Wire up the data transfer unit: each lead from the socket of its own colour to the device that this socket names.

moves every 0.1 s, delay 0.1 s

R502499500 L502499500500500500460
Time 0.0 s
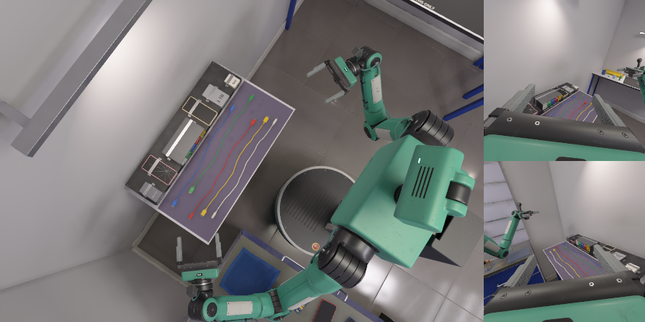C581 R559766362415507448448502586110e643834345 L456753231489507599599501511110e526815162

L496501505499499501460
L486503512497496503460
L476506521495494506460
L467509529494492509460
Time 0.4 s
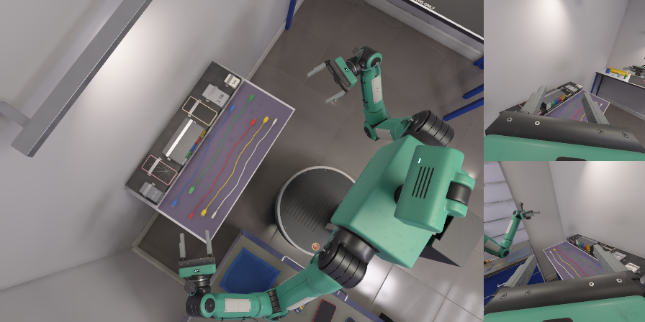C581 R559766362415507448448502586110e643834345 L452754235485510598599505515060e524814163

R501500500 L462512533492490512478
L460513533490489516500
L460511532488489519500e479493513
L462510530487489522500
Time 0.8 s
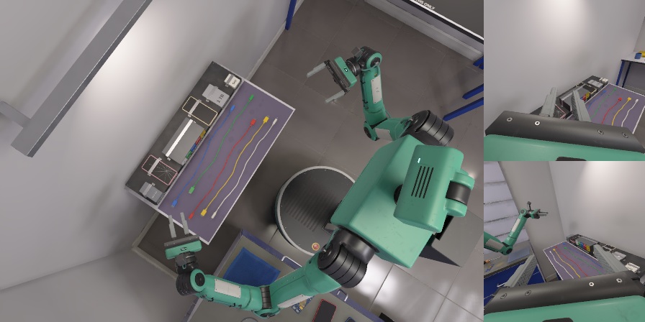C581 R559766362415507448448502586110e643834345 L434760249468518593593527526028e516811166

L465508528486490525500
L468505525485491527500
L472500522485493530500
L476496519484495532500
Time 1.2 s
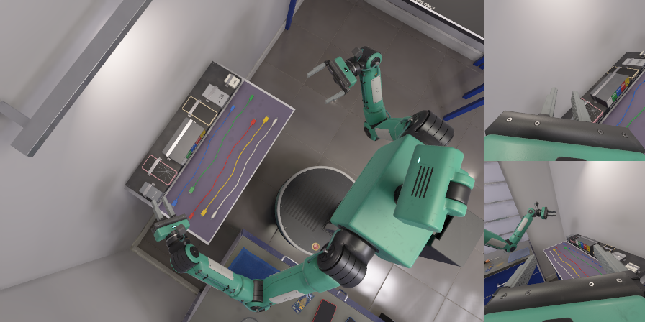C581 R559766362415507448448502586110e643834345 L419764261448522583571565527028e508808172

L481493516483497533500
L484490514483498534500
L488487513484499535500
L493485512483501535500
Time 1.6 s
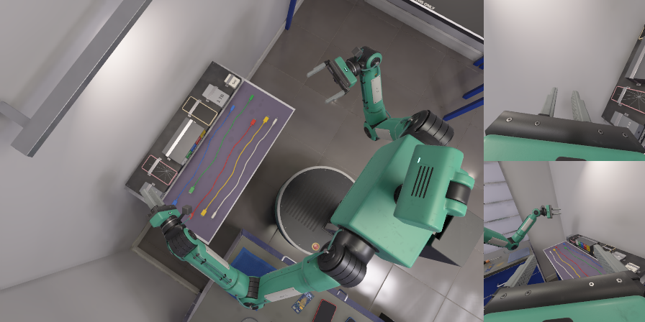C581 R559766362415507448448502586110e643834345 L410761268436513576528596507028e503805174

L498484511483502535500
L502484509483503535500e490477481
L505485508483504535500
L507486507482505534500
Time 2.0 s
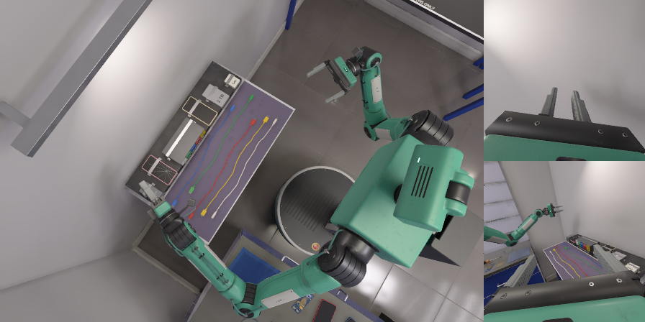C581 R559766362415507448448502586110e643834345 L408754273436499577475595481028e499798169

L510488506482506533500
L513489505483507533500
L513492502485506527500
L510495499488504520500
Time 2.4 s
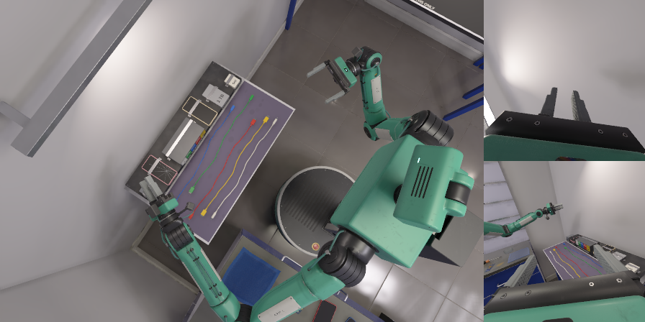C581 R559766362415507448448502586110e643834345 L412750275447491584432563464028e494777156

L509497498491503516500
L509498498491503515500
L511499499490504516500e498467494
L513500497487506521500e501475494
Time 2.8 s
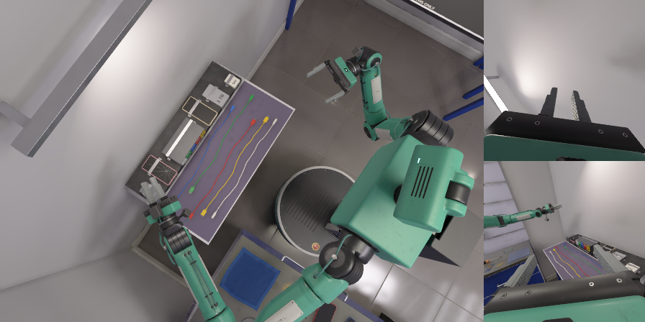C581 R559766362415507448448502586110e643834345 L415748274453491588417537459028e492754148

L516503495484507525500
L517504492482507528500
L517506490481508529500
L515508486480508528500
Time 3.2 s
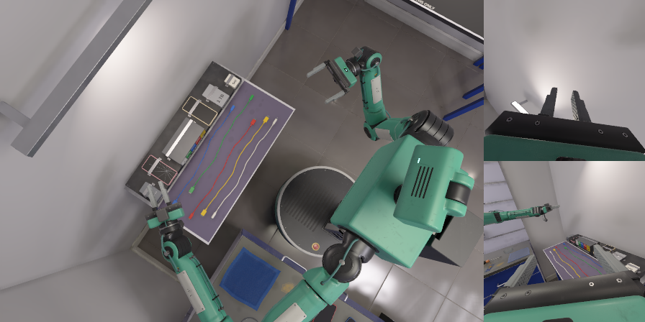C581 R559766362415507448448502586110e643834345 L421750271465498594407493465028e494744144

L514510483480508528500
L513511480481509528500
L512512477480509527500
L510512475480508526500
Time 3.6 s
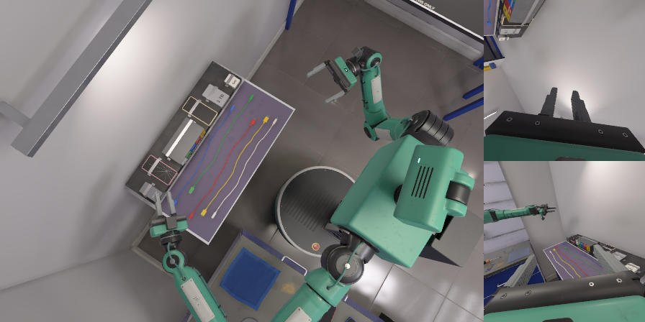C581 R559766362415507448448502586110e643834345 L427754263476514596417447487028e499739139

L509512473480508526500
L508513470480509525500
L507513467480509524500
L506512465480509524500
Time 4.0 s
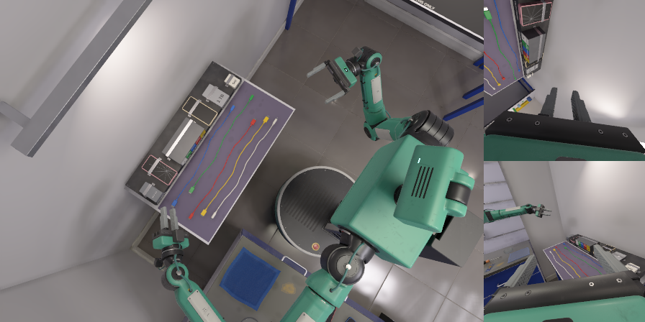C581 R559766362415507448448502586110e643834345 L430761250479535591443419517028e506738133

L505512463480508523500
L504511462480508522500
L504511461480508522500
L503510460480508521500e519502488
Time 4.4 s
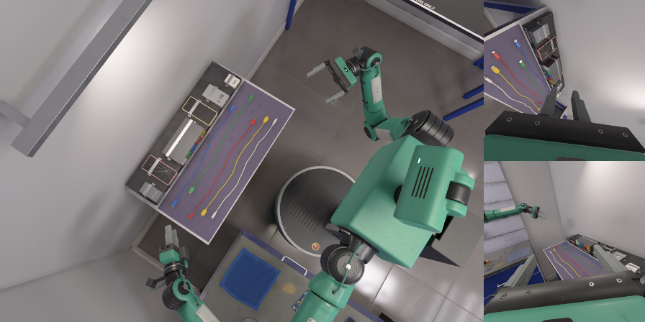C581 R559766362415507448448502586110e643834345 L432766233474553581477416549028e514738127

L502509458480508521500e520502488
L501508458480508520500e520501488
L502507459480508520500e521499490
L502506459479508519500e521499490
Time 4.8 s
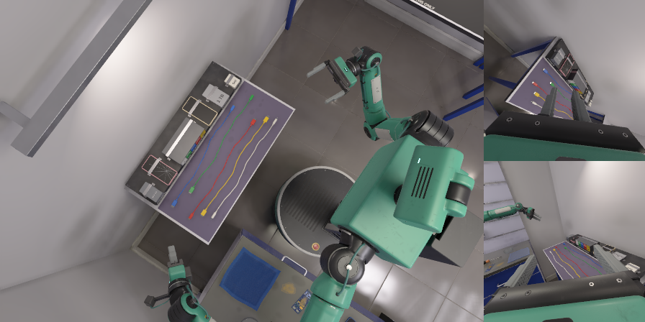C581 R559766362415507448448502586110e643834345 L432771215464567565510433574028e524738122

L501504460479507519500e521499491
L500502462479507519500
L500501464479507518500
L500499468480506517500
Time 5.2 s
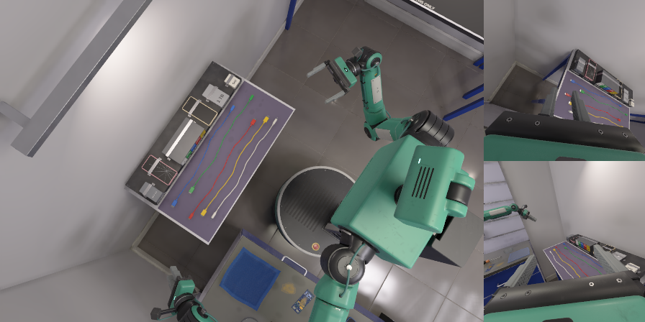C581 R559766362415507448448502586110e643833345 L432773197451573547534466588028e534737118

L500498472482505516500
L500497480486504512500
L500497487491502508500e509501497
L500497494495501504500
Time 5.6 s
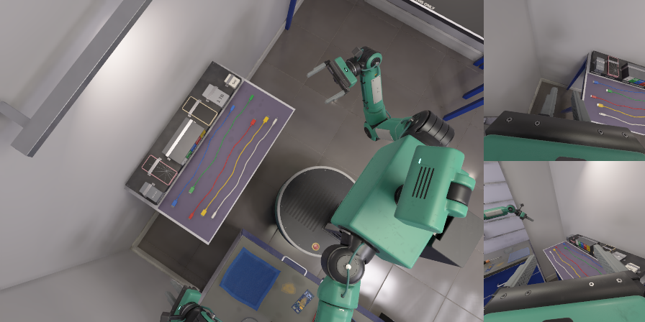C581 R559766362415507448448502586110e643833345 L432772186439571533545497589028e542735115

L501498498
hold
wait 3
L503498500
hold
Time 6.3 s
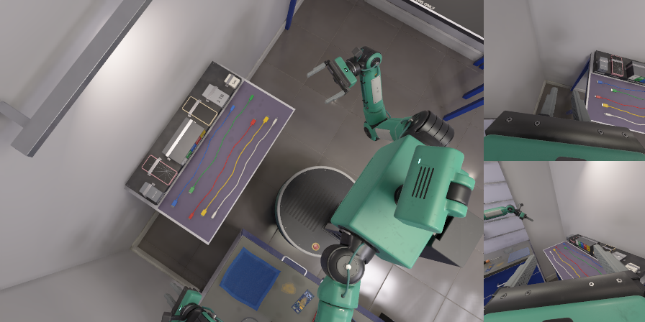C581 R559766362415507448448502586110e643834345 L431772185437571532545500589028e543736115

hold
L502498501
hold
hold
B501498500
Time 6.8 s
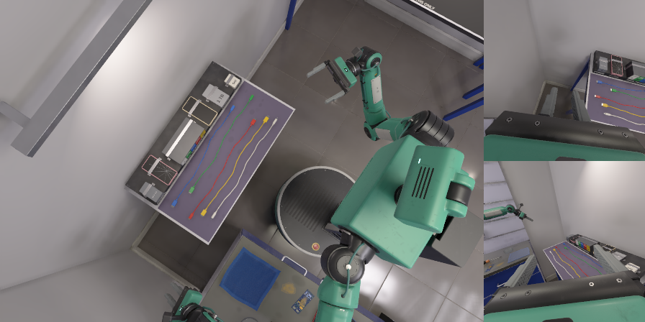C581 R559766362415507448448502586110e643834345 L432772185437571532545500589028e544736115

B502492499
B504483498
L503497503500500501500 B507474496
B510464495
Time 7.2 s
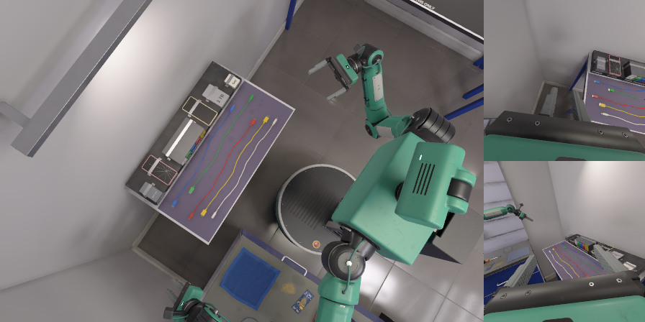C581 R561766366414507449449502586110e644834348 L433772190438571532546500589028e544736119

B512457494
B514450493
B515445493
B517439492
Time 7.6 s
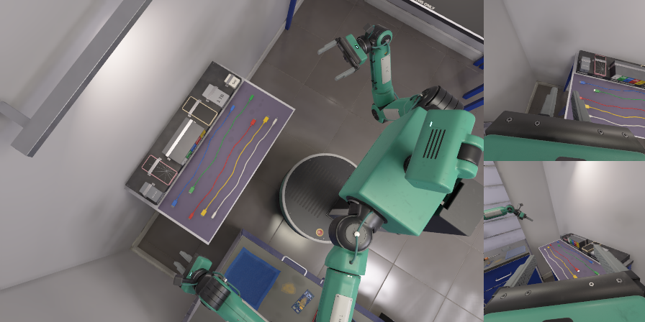C581 R570766388413507451451502587110e653834366 L439772214438571534548500588028e549736138

B517437491
B517436491
B518436491
B518436491
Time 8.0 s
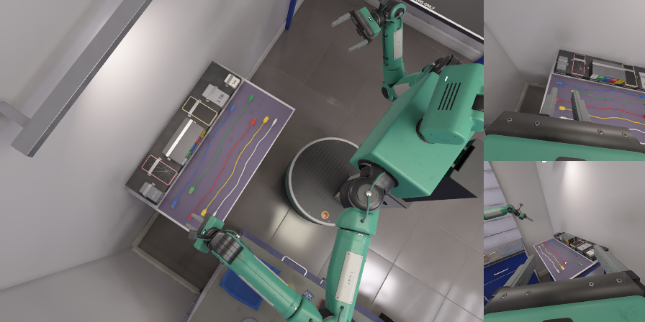C581 R584766416412507453453502588110e666834392 L449772246439571535550500587028e556736167

B516439492
B515443493
B514450493
B512457494
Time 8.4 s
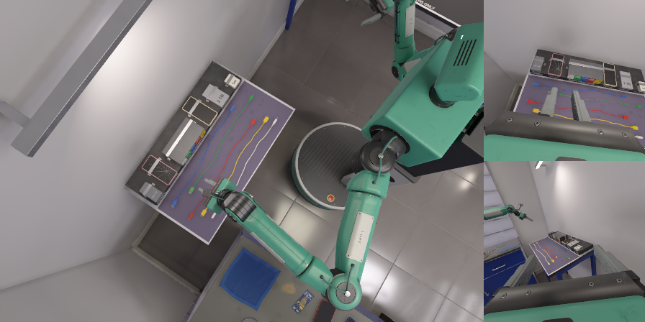C581 R598766443411507455455502589110e679834417 L458771276439571536552500586028e564736195

B510463495
B508472496
B506481497
B503491499
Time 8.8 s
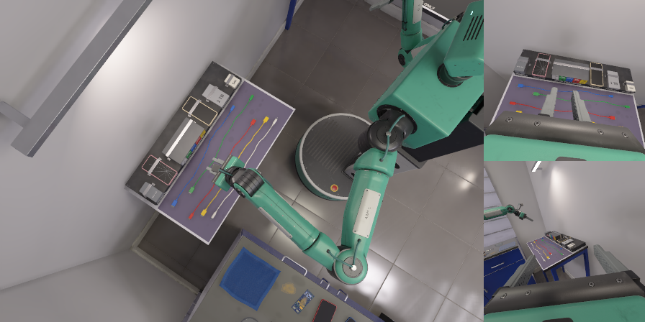C581 R606766458410507456456502590110e687834432 L464771293440571537553500585028e569736212

hold
hold
hold
hold
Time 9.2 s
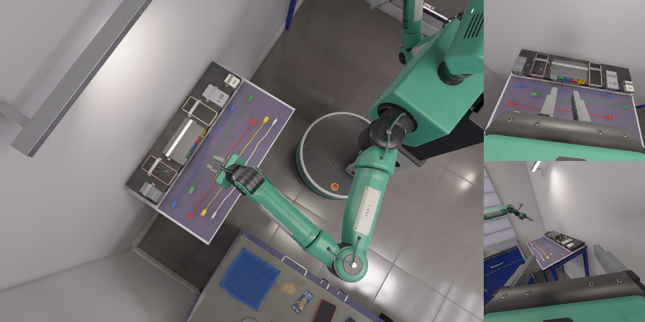C581 R606766458410507456456502590110e689834434 L464772293440571538553500585028e569736214

hold
hold
hold
hold
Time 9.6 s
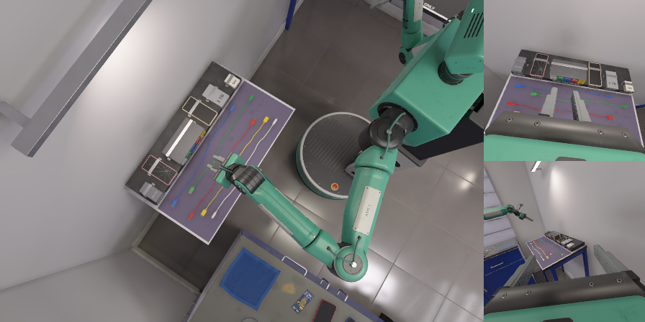C581 R606766459410507456456502590110e689834434 L464772294440571538553500585028e569736214

R502500500
R502504501e500504500 L502503501e499504500
R502511501e499511500 L502510501e499511500
R501517500e500518500 L501516500e499518500
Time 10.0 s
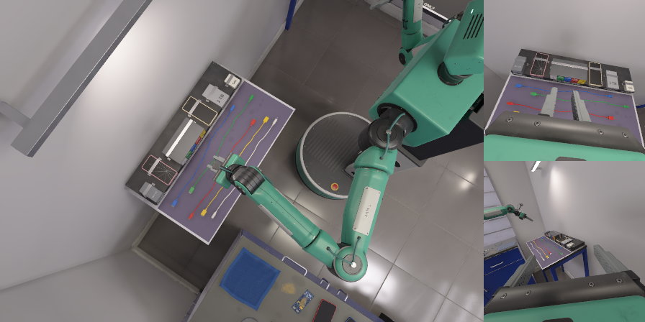C581 R607768459410507456456502590110e689834434 L464773294440571538553500585028e569736214

R501522500e501521498 L501522500e500520500
R501524500e501521497 L502524500e500520500
R502521500e501520498 L502520500e500519500
R502519500e500520500 L502517500e499519500
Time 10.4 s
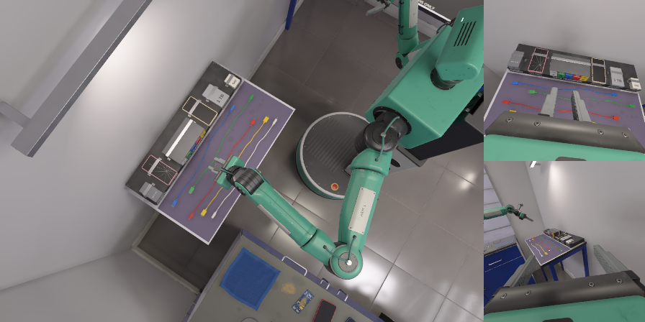C581 R606778459410507456456502590110e689843433 L464784294440571538553500585028e569744214

R502520500e500520500 L502518500e499520500
R502520500e500520500 L501519500e499521500
R501519500e500520500 L501519500e499520500
R501518500e500519501 L502518500e499519500
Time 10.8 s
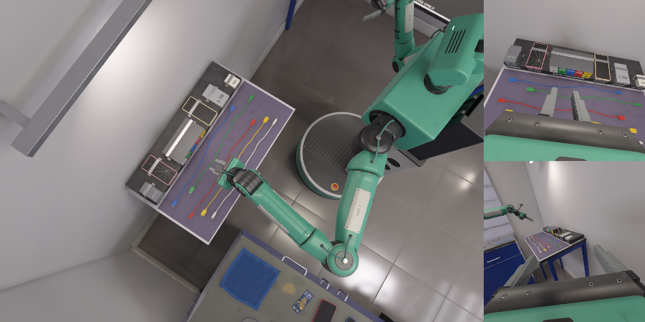C581 R606787459410507456456502590110e689852433 L464792294440571538553500585028e569753214

R502519500e500519501 L502517500e500519500
R502518500e499520501 L502517500e499520500
R501514500e497519505 L501514500e499520500
R501508500e497513506 L501507500e499515500
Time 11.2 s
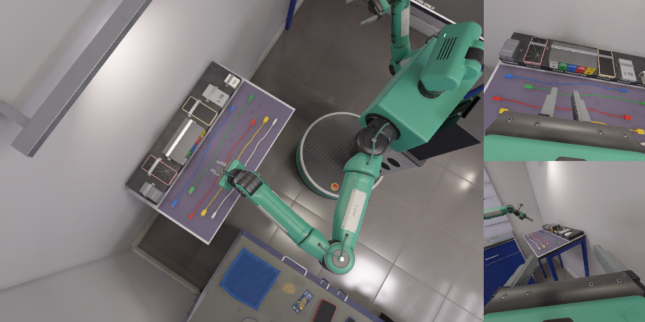C581 R606795458410507456456502590110e689860433 L464801294440571538553500585028e569762214

hold
hold
hold
hold
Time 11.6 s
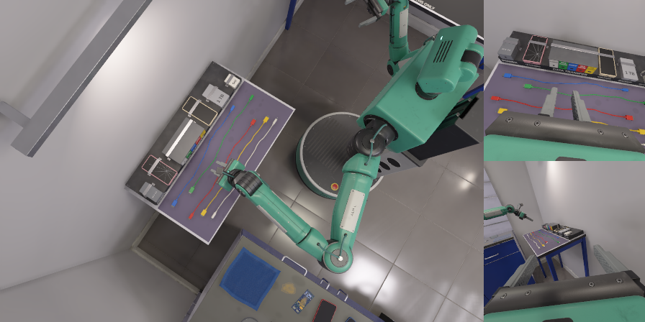C581 R606796458410507456456502590110e688864434 L464802294440571538553500585028e569766214

hold
L502502506500504500500
L503505513500508500500
L504508520500512500500
L505510524500515500500
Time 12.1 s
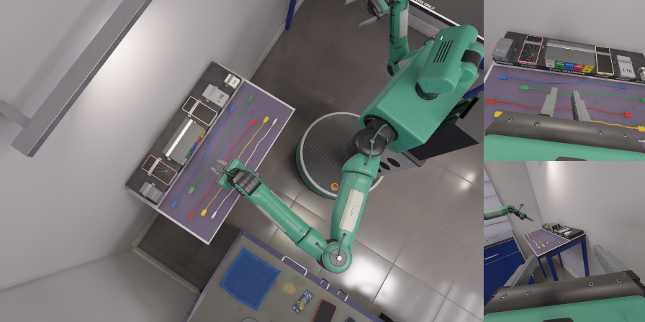C581 R606796458410507456456502590110e688864434 L464803297443571541558500581028e568766215

L505511526500517500500
L505511527499517500500
L505511527500517500500
L506511527500518500500
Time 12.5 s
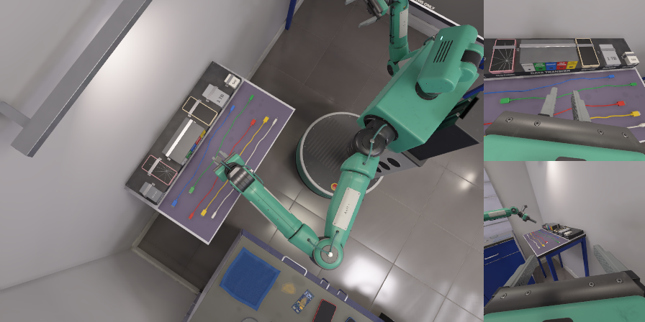C581 R606796458410507456456502590110e688864434 L466809308454571553576500565028e561767217

L506512527500518500500
L506512528500517500500
L505511527500517500500
L506511527499517500500
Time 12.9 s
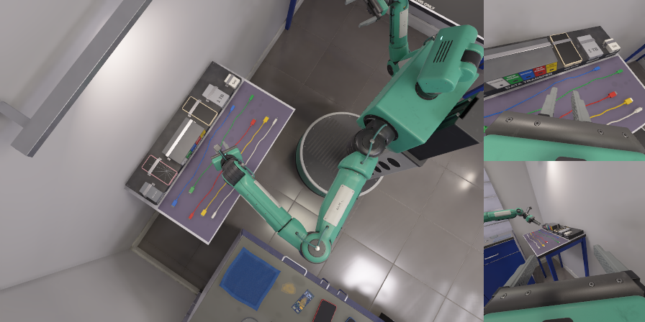C581 R606796458410507456456502590110e689864434 L468814320471571564591500542028e552768222

L506512526499517500500
L506511526500518500500
L506511526500518500500
L506512526500517500500
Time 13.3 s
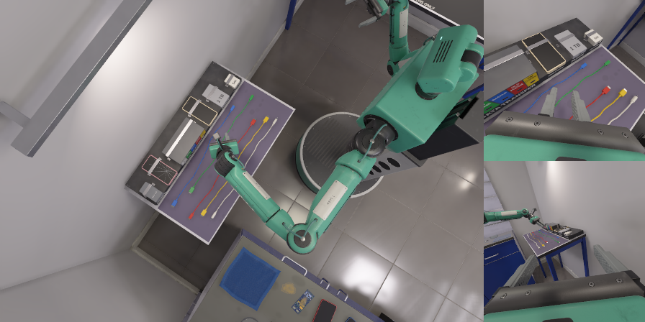C581 R606796458410507456456502590110e689864434 L469820332489572569599500516028e541769229

L506512526500517500500
L505511525500517501500
L505511525499517501500
L506511526499517500500
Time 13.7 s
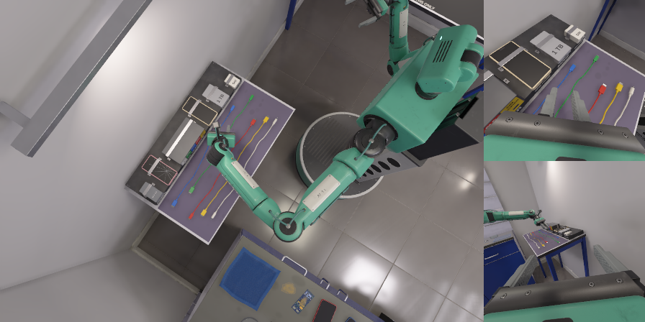C581 R606796458410507456456502590110e689864434 L471826343508572569599500490028e530770238

L506511526500517500500
L506511525500517500500e476501532
Re500500501 L505511524500516500500
L505511522500514500500e481504530
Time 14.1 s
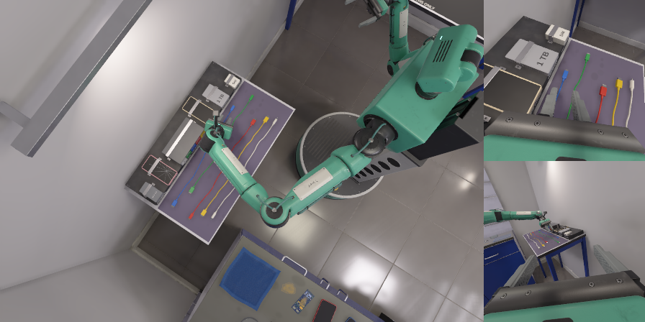C581 R606796458410507456456502590110e689863434 L473831355526572565593499464028e520771251

L505513517499510500500
L504511512499506500500
L504507505500502500500
hold
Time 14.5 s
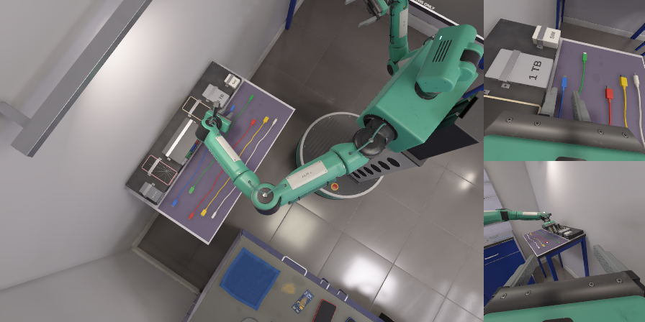C581 R606796459410507456456502590110e689864434 L475837362537572559586498449028e513773261

R502499500
hold
hold
hold
hold
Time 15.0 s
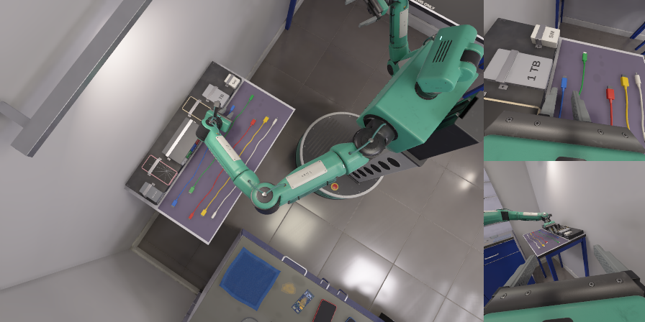C581 R606796459410507456456502590110e689864434 L475838363536572559586499449028e513773261

L501499501
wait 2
L501498500
hold
L504501504500500500497
L508507511500499501500
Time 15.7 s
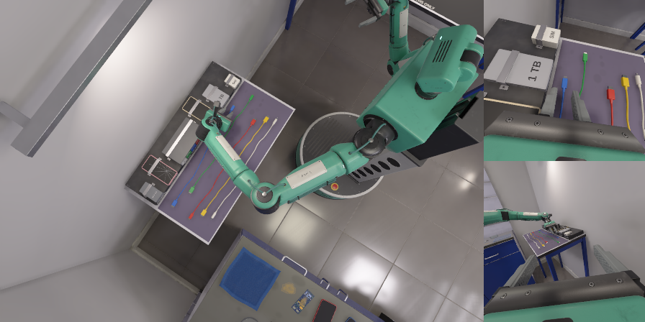C581 R606796459410507456456502590110e689864434 L475838363536572559586499449028e513773262

L511511516
L511513515500499500500
L509513511
L505511507
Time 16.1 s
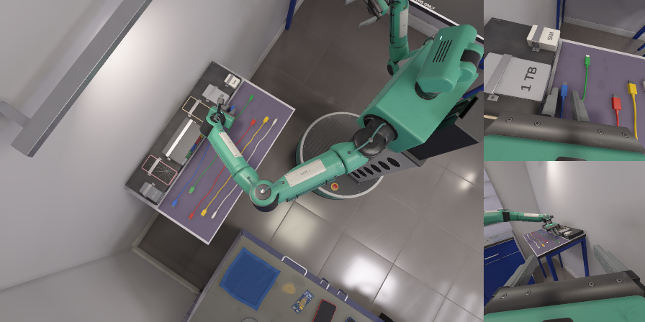C581 R606796459410507456456502590110e689864434 L478842369535572560587499450025e512775264

L503506503
L502502501
hold
hold
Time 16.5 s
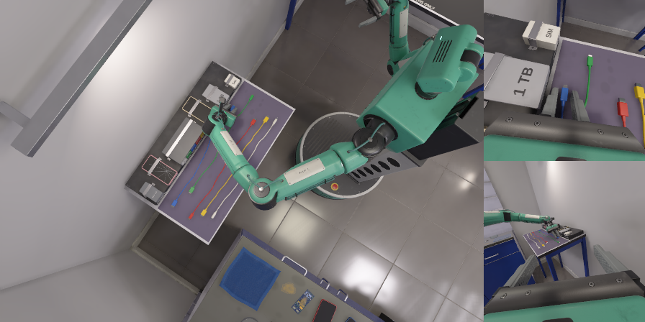C581 R607796458410507456456502590110e689864434 L479846371535572560587499450024e511776265

hold
L502500500499500500475
hold
L502500500500500500500
hold
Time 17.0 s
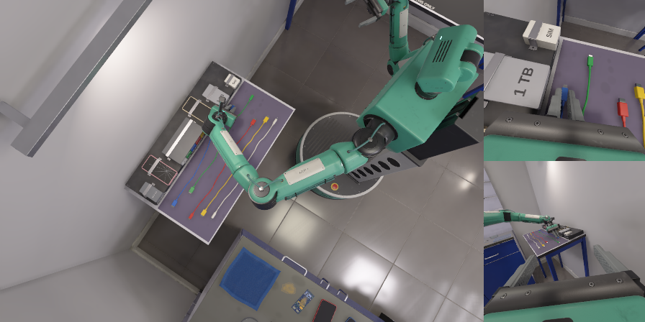C581 R606796459410507456456502590110e689864434 L479846371535572560587499450012e511776266

hold
hold
L503491494500498500500
L503483489500496500500
L502484491500491501500
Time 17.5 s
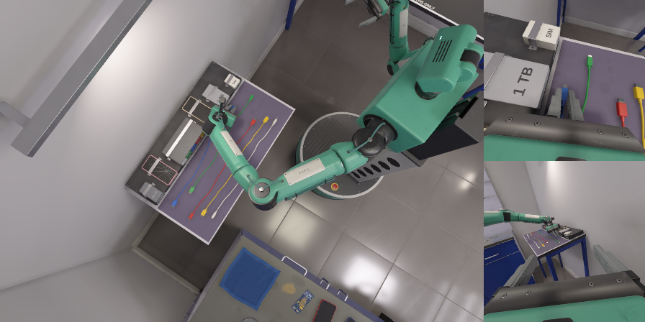C581 R606796459410507456456502590110e689864434 L479845370534572560587499452012e512775264

L502490497500486500500
L502494500500484500500
L501496501500483500500
L502496501500482500500
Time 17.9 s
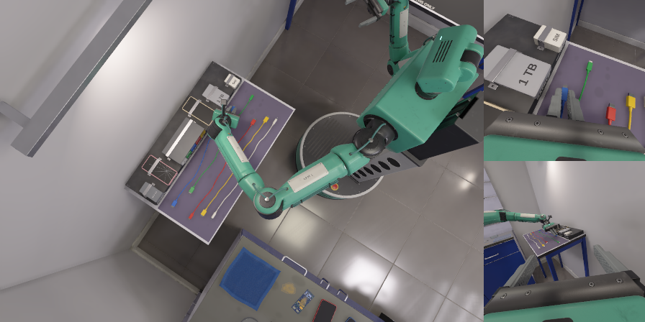C581 R606796459410507456456502590110e689864434 L480840368522572565595499469012e516773256

L502496501500482500500
L502496500500482501500e505493491
L502496501500483501500
L502495501500483500500
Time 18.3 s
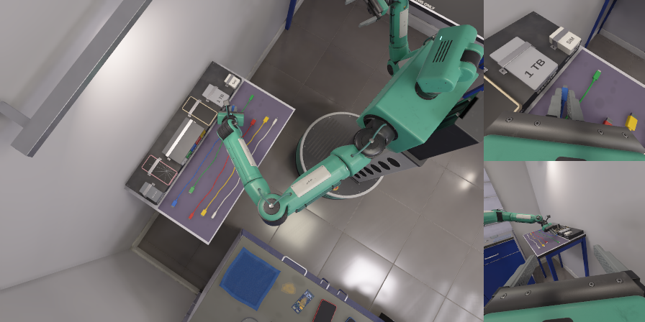C581 R606796458410507456456502590110e689864434 L480839368503573569600499496012e520771251

L502497500500482500500
L502496500500482500500
L502496500500482500500
L502496500500482500500
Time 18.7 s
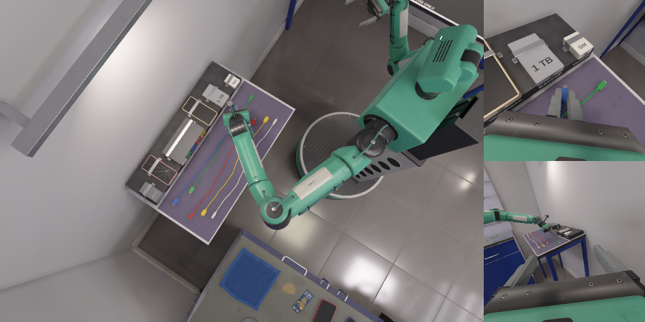C581 R606796459410507456456502590110e689864434 L480838368485573567597500522012e522770248

L502496500500482500500
L502496499500482500500
L502496499500482500500
L501496500500482500500
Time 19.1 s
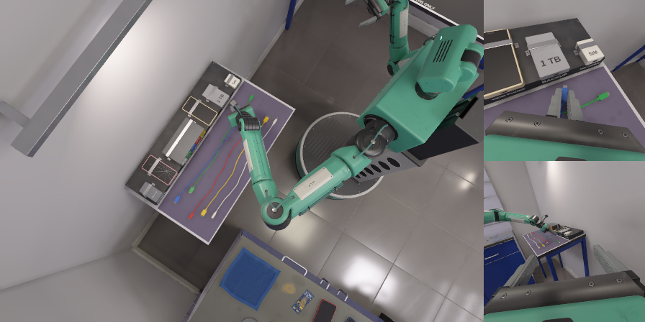C581 R606796459410507456456502590110e689864434 L481836368467573560588500548012e522770248

L501496500500482500500
L502496499500482500500
L502495499500482501500e491500513
L501497500500483501500e490499514
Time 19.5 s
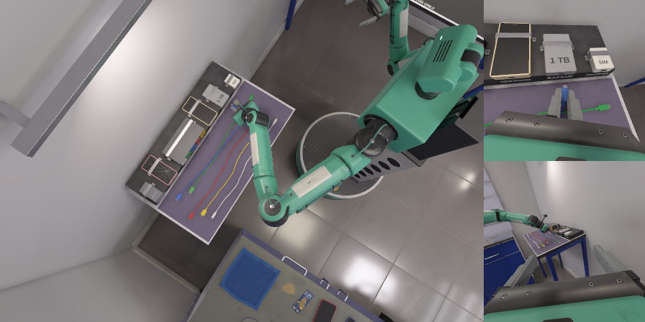C581 R606796459410507456456502590110e689864434 L481835368452573549572500570012e519771251

L500498502500485500500
L495502504500490500500
L492505506500495500500
L494504504500498500500
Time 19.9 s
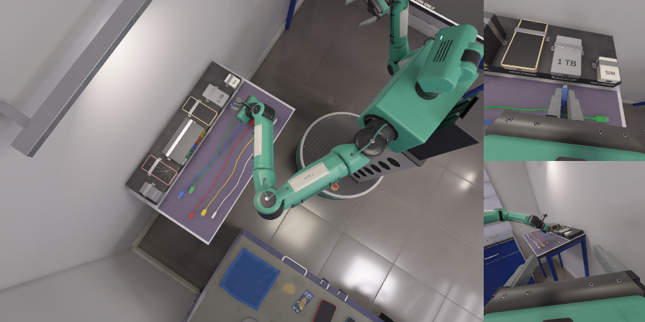C581 R606796459410507456456502590110e689864434 L481835368443572538556501583012e515771258

L499500501500499500500
hold
hold
L499499502
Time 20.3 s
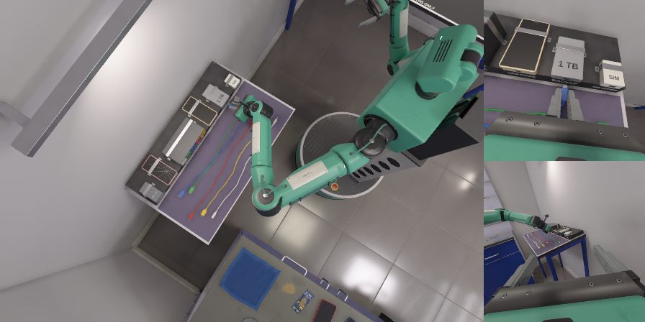C581 R606796459410507456456502590110e689864434 L478836369441573536553501585012e514772260

L496500503
L496500503
L498499503
L498498503
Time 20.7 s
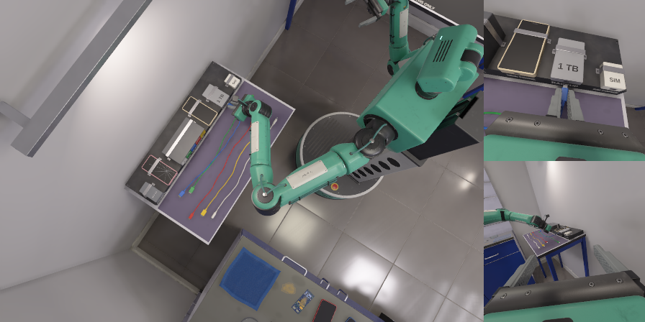C581 R606796459410507456456502590110e689864434 L477836370442573536553501585012e514772261

L498498502
L497499502
L496499503
L496499503
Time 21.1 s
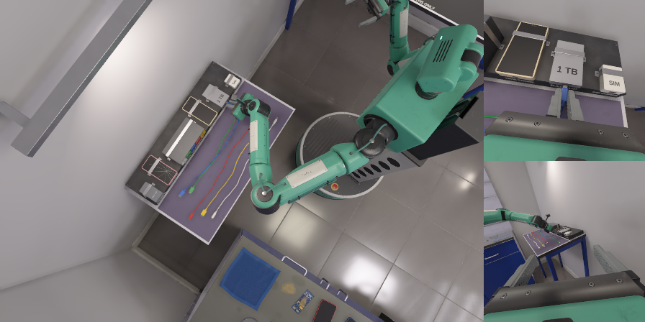C581 R607796459410507456456502590110e689864434 L475836372442573536553500585012e513772262

L494499504
L493499505
L494499504
L495499503
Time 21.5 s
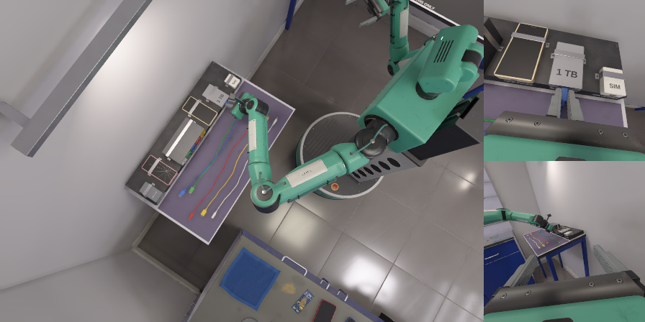C581 R607796458410507456456502590110e689864434 L474836372442573536553501585012e512772263

hold
hold
L497499502
L499499501e499496500
L501499500e500497500
